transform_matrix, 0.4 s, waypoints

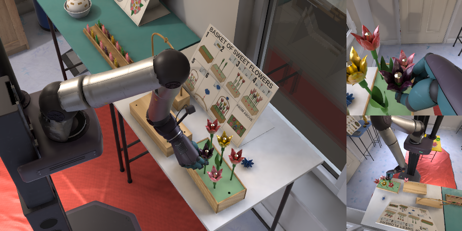R 465 -158 952, 59 -10 -80, -17 -99 0, 2, tips 15 33 125, 16 57 126, 6 44 71, -10 41 63, -22 39 57. Base. Camera 10 -904 2284, 26 57 -78, 91 -41 0
matrix: 0.790 -0.165 0.591 0.465 -0.132 -0.986 -0.099 -0.158 0.599 0.000 -0.801 0.952; gripper: 0.002; thumb: 0.015 0.033 0.125; index: 0.016 0.057 0.126; middle: 0.006 0.044 0.071; ring: -0.010 0.041 0.063; little: -0.022 0.039 0.057
base: 0.000 0.000 0.000

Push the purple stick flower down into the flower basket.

matrix: 0.790 -0.161 0.592 0.464 -0.127 -0.987 -0.099 -0.160 0.600 0.004 -0.800 0.940; gripper: 0.000; thumb: 0.015 0.037 0.124; index: 0.016 0.053 0.125; middle: 0.006 0.044 0.072; little: -0.021 0.039 0.058
